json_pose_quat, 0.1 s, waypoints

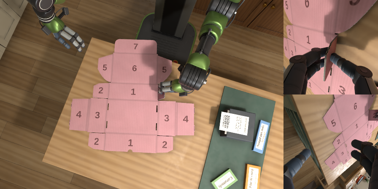R 514 -324 143, 25 54 -80, 4 82 57, 80, tips 0 -49 146, 12 48 147, -12 48 146. L 556 87 54, 16 -57 -81, -22 78 -59, 0, tips 0 6 143, 12 -8 145, -12 -8 145. Base. Camera 767 58 933, -18 -6 -98, -31 95 0
{"right": {"position": [0.514, -0.324, 0.143], "rotation": [0.114, 0.058, 0.947, 0.294], "gripper": 0.080, "thumb": [0.000, -0.049, 0.146], "index": [0.012, 0.048, 0.147], "middle": [-0.012, 0.048, 0.146]}, "left": {"position": [0.556, 0.087, 0.054], "rotation": [0.041, -0.131, 0.942, -0.308], "gripper": 0.000, "thumb": [0.000, 0.006, 0.143], "index": [0.012, -0.008, 0.145], "middle": [-0.012, -0.008, 0.145]}, "base": [0.000, 0.000, 0.000]}

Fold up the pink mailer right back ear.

{"right": {"position": [0.510, -0.334, 0.143], "rotation": [0.117, 0.066, 0.940, 0.313], "thumb": [0.000, -0.050, 0.146], "index": [0.012, 0.047, 0.146]}, "left": {"position": [0.542, 0.066, 0.055], "rotation": [0.058, -0.182, 0.932, -0.308], "thumb": [0.000, -0.014, 0.132], "index": [0.012, 0.009, 0.137], "middle": [-0.012, 0.009, 0.137]}}
